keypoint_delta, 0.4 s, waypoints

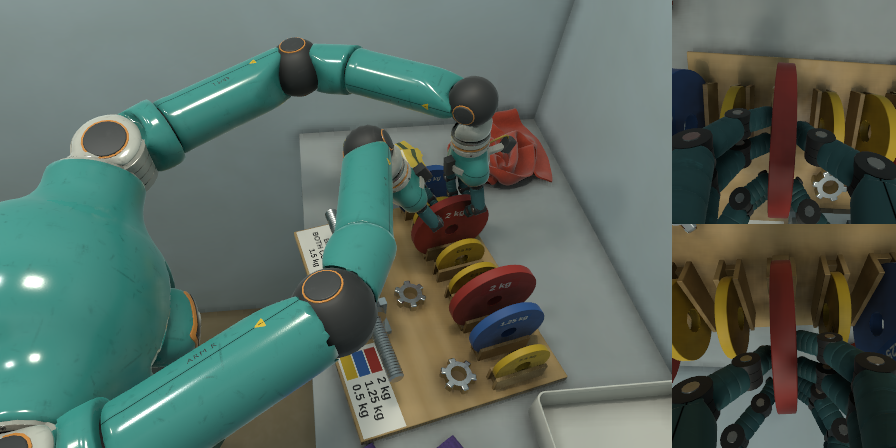R 167 692 619, 54 82 17, -30 0 95, 10, tips 0 -13 144, 12 14 146, -12 13 146. L 225 684 636, 14 99 4, 30 0 -95, 10, tips 0 13 145, 12 -14 146, -12 -14 146. Base. Camera 826, -1 76 66, 100 1 0

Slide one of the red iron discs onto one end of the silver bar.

R489457497497500508503500490t500529483i500474487m500474487 L489457498497500510503500491t500469481i500524488m500525488 B500500500
